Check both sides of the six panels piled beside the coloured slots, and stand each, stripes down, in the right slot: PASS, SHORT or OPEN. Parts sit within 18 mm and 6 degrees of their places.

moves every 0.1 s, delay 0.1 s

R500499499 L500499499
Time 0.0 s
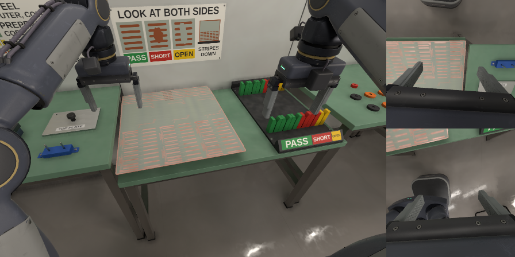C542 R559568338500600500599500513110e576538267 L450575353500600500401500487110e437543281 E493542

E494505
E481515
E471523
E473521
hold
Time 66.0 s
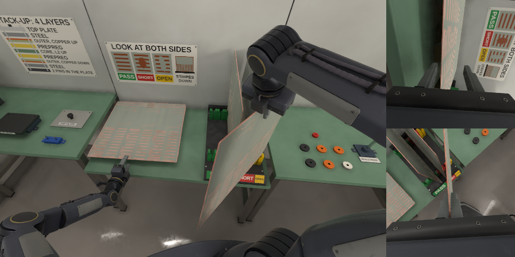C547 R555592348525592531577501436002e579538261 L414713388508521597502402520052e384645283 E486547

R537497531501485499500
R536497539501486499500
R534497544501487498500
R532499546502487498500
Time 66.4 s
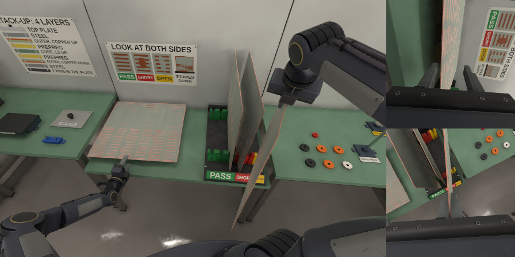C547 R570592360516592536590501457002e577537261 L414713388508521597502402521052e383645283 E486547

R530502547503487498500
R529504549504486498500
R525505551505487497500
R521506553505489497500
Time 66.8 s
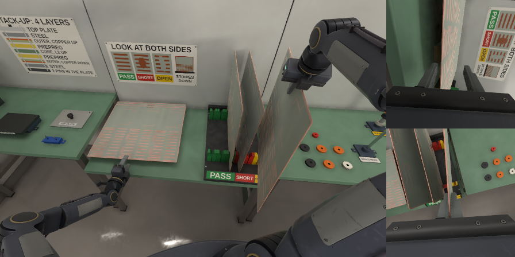C547 R585594382508590543598501479002e571537281 L414713388508521597502402521052e383645283 E486547

R516505553504492498500
R510504547504495499500
R505502535504497499500
R501499521
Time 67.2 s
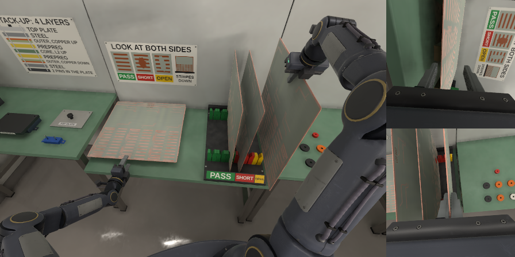C547 R591597401505588548599500490002e569542296 L414713388508521597502402521052e383645282 E486547

R499498508
hold
hold
R498496499502500500500
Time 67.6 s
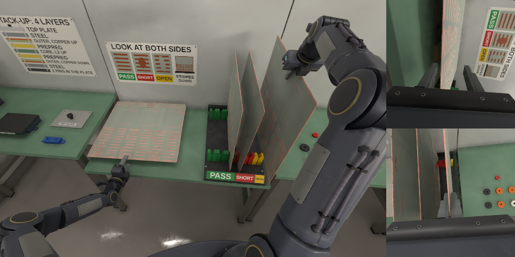C547 R592598407505587549600500491002e569545302 L414713388508521597502402521052e383645282 E486547

hold
hold
hold
hold
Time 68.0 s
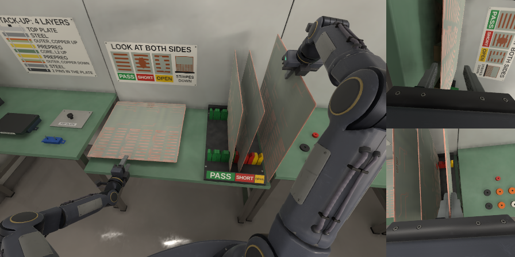C547 R591598407504587550600500491002e569545301 L414713388508521597502402520052e383645282 E486547

R499496498 L500500500
hold
hold
hold
R500498507 L502500504500499500500
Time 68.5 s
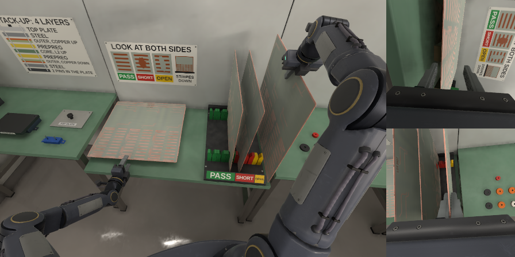C547 R591598407504587550600500491002e569545301 L414713388508521597502402521052e384645283 E486547

R501500516 L504501509
R502503527 L505503516500499500500
R503504534 L502503520e514509511
R503505539 L502503518
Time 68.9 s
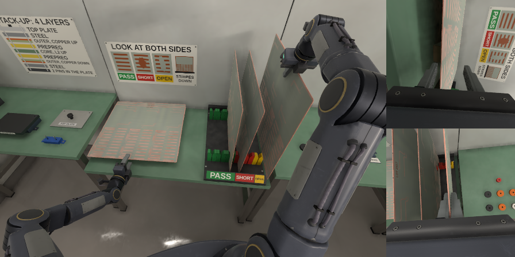C547 R592599413504587549600500491002e569549308 L415714392507521598502402521052e386646285 E486547

R503506540 L501502512500499500460
R503511533 L501501506500500500460
R503514522 L500499501500500500460
R501515510
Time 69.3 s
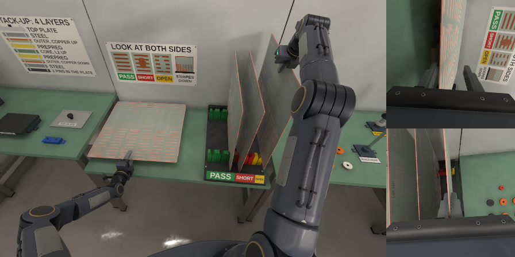C547 R593604429504587549600500491002e569565325 L416716398507521598502402521052e390649288 E486547

R499517501 L499498498500500500462
R499519498
R500520497
R500520498
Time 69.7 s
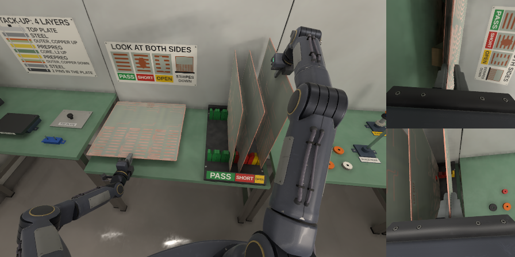C547 R593613432505586551600500491002e569567327 L416716398507521597502402521013e390649288 E486547

R500520497
R499519497
R499517497 L500499498500500500500
R499514499 L499498491502500500500
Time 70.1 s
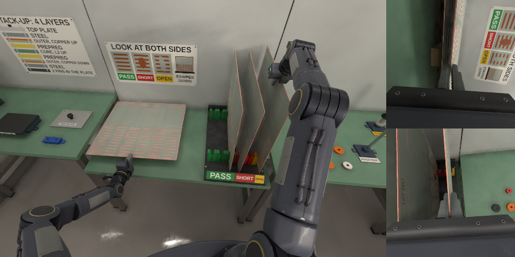C547 R593624432504586550600500491002e569568327 L416716398507520598502402520004e390649288 E486547

R500510498 L498498481503500500500
R500503497 L497498470505500499500
L497498464508500499500
R499496498 L497502462509500499500
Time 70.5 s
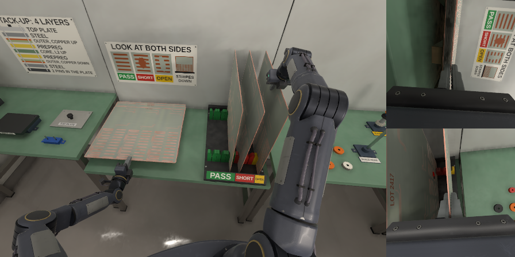C547 R593629432504586550600500491002e570568327 L415715391507514599501401514003e387650284 E486547

L497506465508500499500e495517479
L498509473506500500500
L498509481504500500500
L499505491
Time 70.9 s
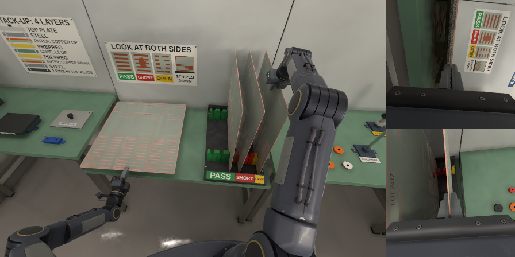C547 R593628432504587550600500491002e570568327 L414718376508501600500400501001e385657274 E486547

L500501497501499500500
hold
hold
L499498499
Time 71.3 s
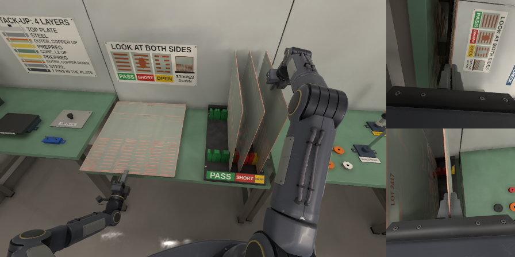C547 R593628432504587550600500491002e570568327 L415719375507501600500400501001e385658274 E486547

hold
L498498499
hold
hold
hold
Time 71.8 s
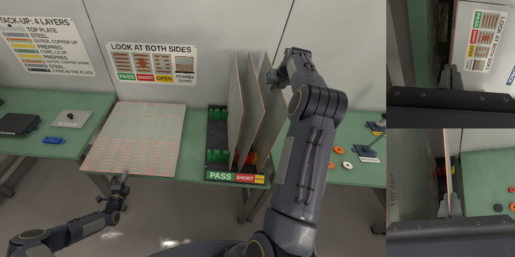C547 R593628432504587550600500491002e570568327 L414719375508501600500400501001e385657274 E486547

R499498499500500500522 L499498499501499500521
hold
R500499498
hold
hold
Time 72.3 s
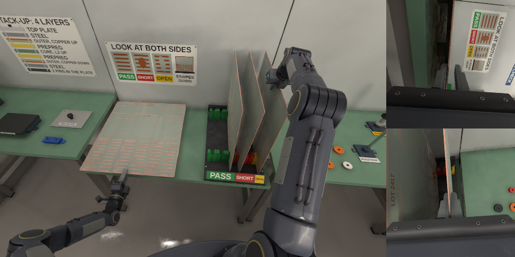C547 R593629433504586550600500491004e570568328 L414719375507500600500400500022e385658274 E486547

hold
R499501498500500500500
hold
R500498498 L500499501
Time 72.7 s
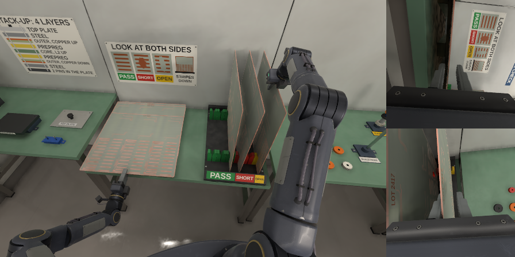C547 R593628433504586550600500491024e570568328 L414719375507500600500400500022e386658274 E486547

R500491496 L501499508
R500482494 L501499516
R499472491 L502500525
R498466488 L502500530
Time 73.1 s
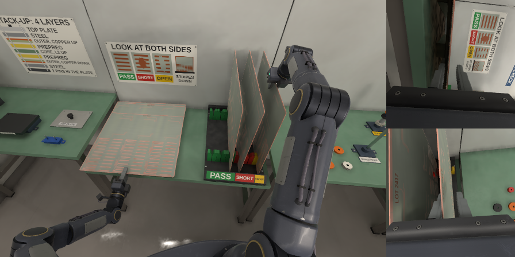C547 R593624431504586550600500491024e570565326 L414719380507500600500400500022e389658279 E486547

R497461482499499503500 L502499528500501500500
R496463476498498506500 L501499520500501500478
R495469470497496509500 L501498510500500500500
R493478467496495512500 L500498503
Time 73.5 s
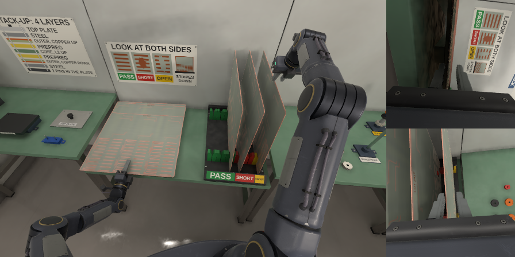C547 R592609424499587549600505493024e571558318 L415719391508500600500400500022e394659285 E486547

R493484466496494515500
R493489467496494515500
R493492468495494515500
R493493468495494515500
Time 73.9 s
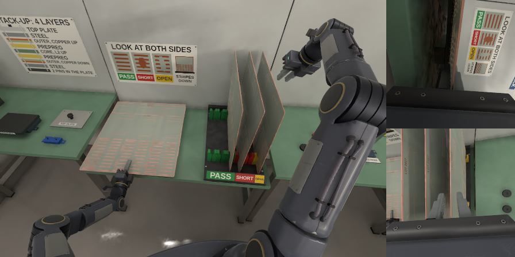C547 R589603410478588543597525500024e577554310 L415719391507500600500400500002e394659285 E486547

R494494469495494514500
R494495469496494514500
R493495469496494515500 L500496498503500500500
R493496469495494515500 L502495497506500500500
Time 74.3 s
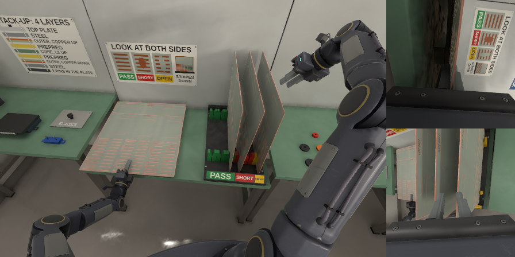C547 R587601399459584535591542505024e581552306 L415719391507501600500400501002e394659285 E486547

R494496470495494514500 L510492493
R494497470496494514500 L519486489506500499500e498505493
R494497469496494515500 L522474484507500499500e491500488
R493497469495494515500 L519460481509501499500e485494487
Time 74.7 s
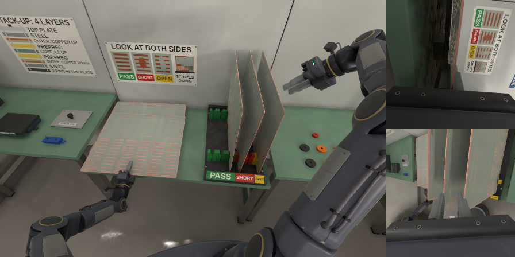C547 R584600387440575526579560509024e585552301 L419718388507500600500400500002e393659283 E486547

R493498469495494514500 L512450479510502499500
R492499469496494514500 L505446477512504498500
R491500468496494515500 L495447472514508498500
R490501468496494515540 L488451469515511498500
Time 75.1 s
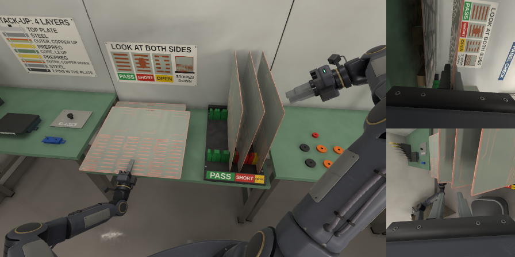C547 R581599373421560514562578511024e588551297 L425698379511491599499400491002e380648275 E486547

R490502468495494514540 L483460470514514498500
R489504468495494514540 L482466473514515497500
R488507467495494514540 L482471475513515496500
R486509467496494514540 L484474477512515495500
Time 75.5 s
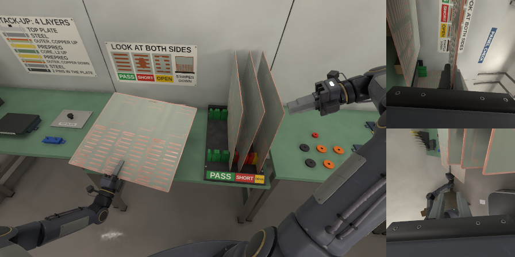C547 R577601360410543503543590509032e590551295 L418683367533475591492403476002e373636270 E486547

R483513466496495514540 L485475480512515494500
R481518466496495513540 L488475482512516493500
R479523469497495511540 L493476485511516493500
R478527472497495510530 L497477488510516493500
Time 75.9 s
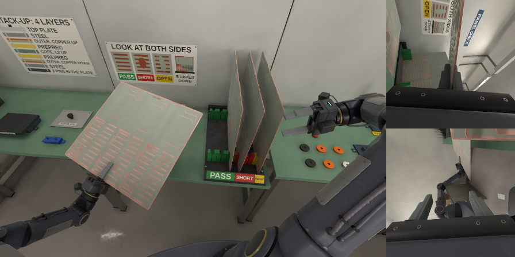C547 R571606348404527496526596507080e591551293 L413675359549463579480407469002e373632270 E486547

R478530474497496509500 L501476491509515492500
R479532474497496508500 L504476493509516491500e507509510
R482534477498497506500 L510477495508516491500
R486536481499498505500 L514478498507516491500
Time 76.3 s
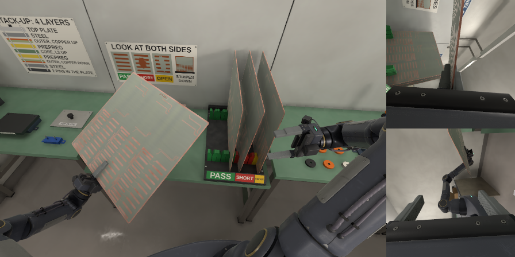C547 R561619337401513489512599504110e594554296 L413666355564451560465413467002e374632274 E486547

R492538486499499503500 L519477500506516490500
R497536491499499501500 L522477501506516490500
R500528495 L524478501506515490500
R500520496 L523480502505514490500
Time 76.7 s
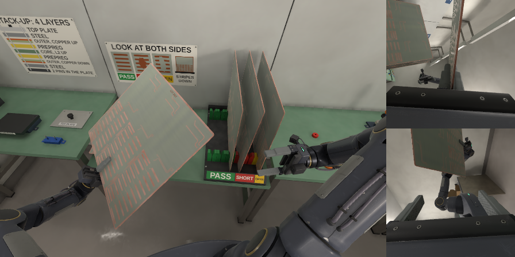C547 R557634331401507487507600502110e599563301 L420659355571441539448419472002e379633281 E486547

R500511497 L520483502504511490500
L515488501503507492500
L507491500502503494500
L502495498501501496500
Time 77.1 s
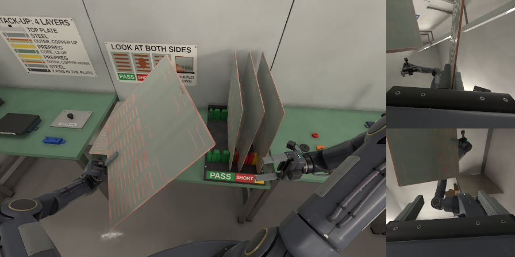C547 R557640331401508487507600502110e600566304 L429652356570433523436426478002e385635289 E486547

hold
hold
R494492505501501498460 L500497499501501496500
R488484511503502496460
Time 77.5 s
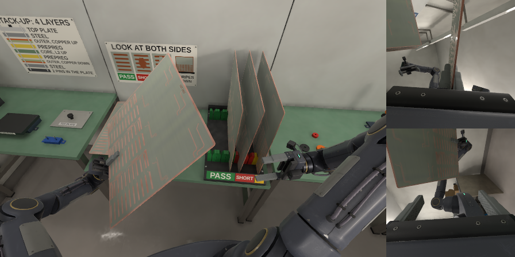C547 R557640331401508487508600502110e600566304 L429652356570432523436426479002e384635288 E486547

R481475517504503494460
R477469521504504493460
R474465524505505492460
R472464526505505491473
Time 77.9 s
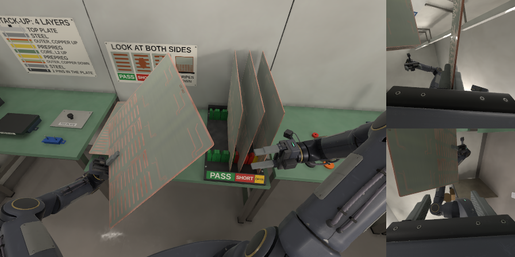C547 R550631338402516491515599506073e594557300 L429652356570432523435427479002e385636289 E486547

R472464526505505491500
R473463526505505491500
R474463526506505491500
R474463526506506491500
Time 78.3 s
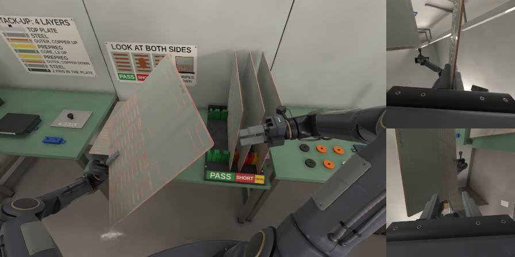C547 R539616349404529499529595512046e585546291 L429652356570432523435427479002e385635289 E486547

R472463526506506491500
R473464525505505491500
R473464525505505491500
R471464526506505491500
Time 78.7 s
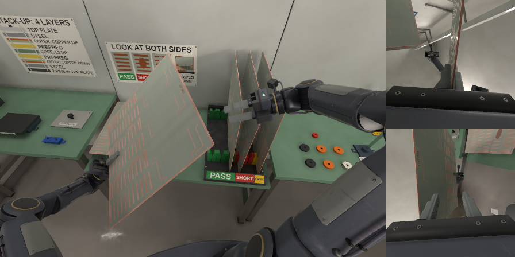C547 R527601360409542509542589517046e579541285 L429652356570432523435427479002e385635289 E486547

R470465524506506491500
R468467522506506490500
R464475513506506490500
R461489503506505491500
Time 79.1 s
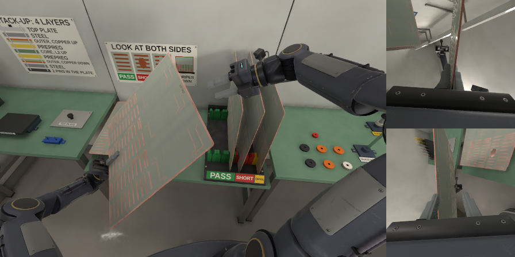C547 R514586371417553519556581520046e575539283 L429652356570432523435427479002e385635289 E486547

R458507496505504494500
R460522494
R466528495501501499500
R471526496500500499460
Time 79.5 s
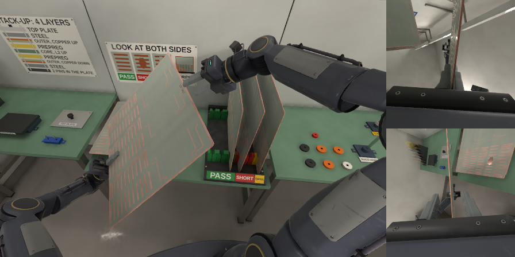C547 R497588371424558527564574521046e573539284 L429652356570432523435427479002e385635289 E486547

R478520496500500500460
R484515497500500500460
R492508498
R498502498500500500460
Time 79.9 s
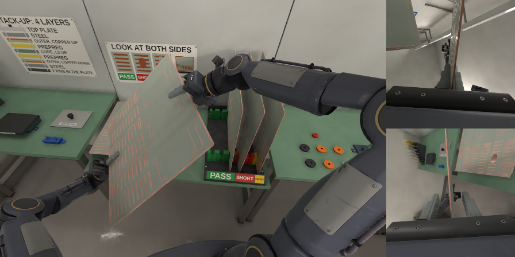C547 R487597370424559527565573521041e571540289 L430652356570432523435427479002e385635289 E486547

hold
hold
hold
hold
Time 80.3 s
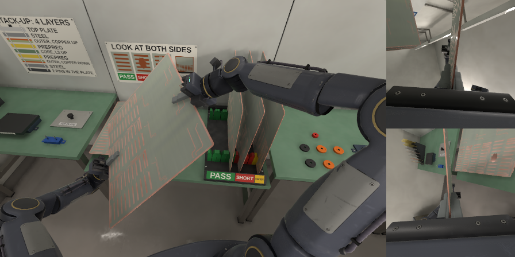C547 R486598370424559527565573521002e571540290 L429652356569432523435427479002e385635289 E486547

hold
hold
R502499499
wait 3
L499498499500500500540
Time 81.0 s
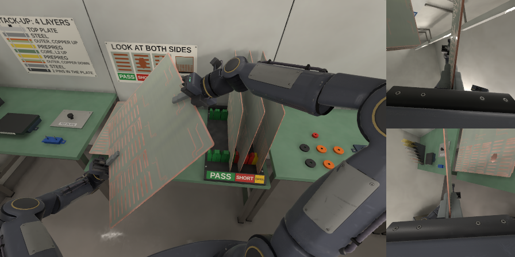C547 R486598370424559527565573521002e571540290 L430652356570432523435427479002e385635289 E486547

L499498499500500500540
L501499499500500500540
L501500498500500499540
hold
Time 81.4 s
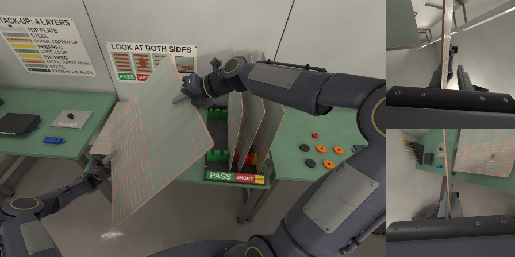C547 R487599370426561528567571521002e571540290 L429652356570432523435427479040e385635289 E486547

L501499499
hold
L501499499
R502495499 L499501498500500501500
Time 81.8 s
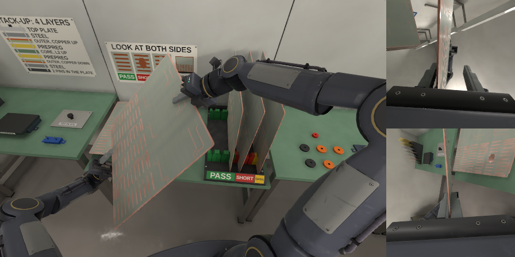C547 R487599370426561528567571521002e571540290 L429652356569432523435427479051e385635289 E486547

R508489501 L493507497498497502500
R515482504 L486515496495493504500
R522476506502502501500 L478524495493489506500
R526472508503504497500 L473529494491487508500
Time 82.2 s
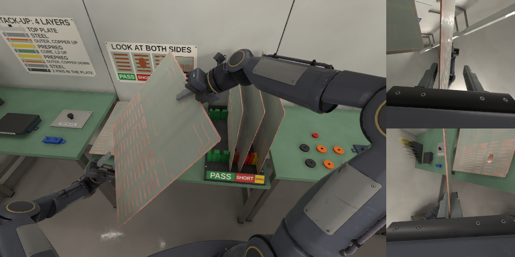C547 R491594371426562527567571521002e571539289 L425657355570436531439423479051e383635286 E486547

R521479507504505492500 L475529494490486509500e484499476
R513488506505506489500 L480527495489486509500
R505495505505506488500 L484525496489485508500
R502498505504505488500 L487523496489485508500
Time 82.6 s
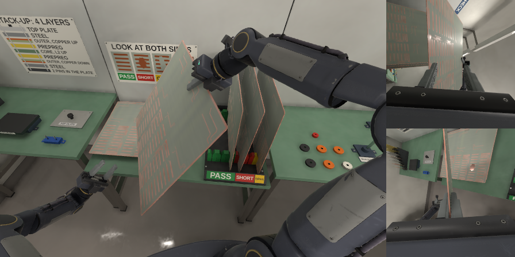C547 R499588375445574539583553518002e570538284 L415670353568452556455413480051e376634275 E486547

R501501506503505488500 L490523496489485509500
R502503509503505488500 L491522497490486509500
R506505513503506488500 L492522498490486509500
R511507518502506487500 L492522499489486509500
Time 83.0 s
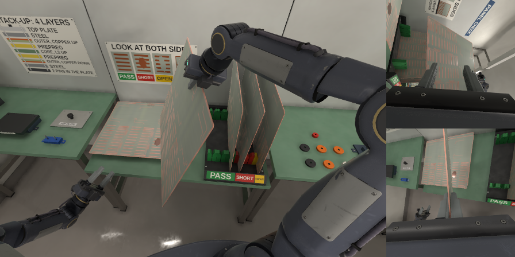C547 R500590379464582545593534513002e566537287 L411678352560468573468406485051e372630270 E486547

R520508526502507486500 L493522502489485508500
R527509532501507487500 L495522506490485508500
R536509536501507490500 L499524512489485509500
R539507536501506493500 L501524519489486509500
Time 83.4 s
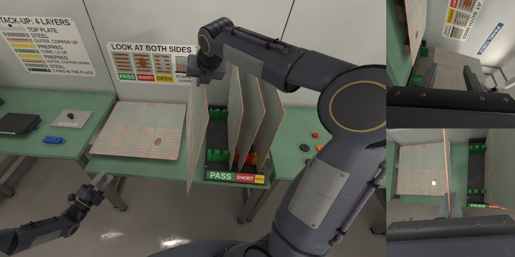C547 R511595393491587549599510501002e558540297 L408690355543490590484401496051e370628265 E486547

R542505537501505495500 L506525528490486508500
R542505537501505495500 L510526537490486508500e510519515
R541504538502505496500 L513526544490487508500
R539503537502504496500 L514524546491488507500
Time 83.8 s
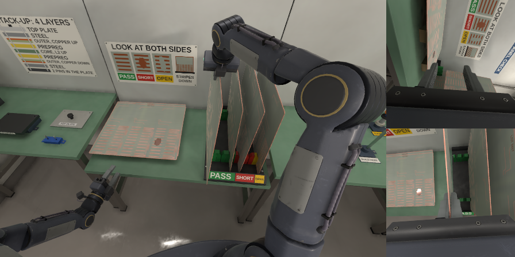C547 R525598407500587549600503495002e557543304 L410700367527505596493400507051e372632269 E486547

R537501537501503497500 L514525548492488506500
R532500534 L511524547493489506500
R525498528 L507521539494492505500
R518497520 L503516528496494503500
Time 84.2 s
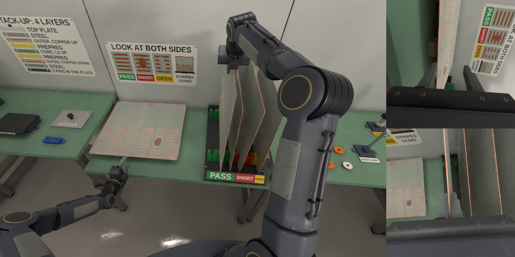C547 R540601422504588548600500492002e556551316 L415711387511518598500402518051e382641281 E486547

R509496509 L500507514
L499501504
L498498500500500501500
hold
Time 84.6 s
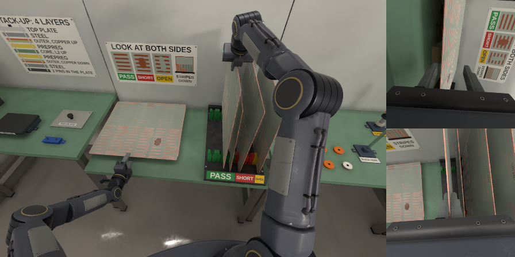C547 R543601426504587549600500491002e556555320 L415714393507521598501402521051e387644287 E486547

L500499499500500500500
hold
hold
R499496498 L501499499
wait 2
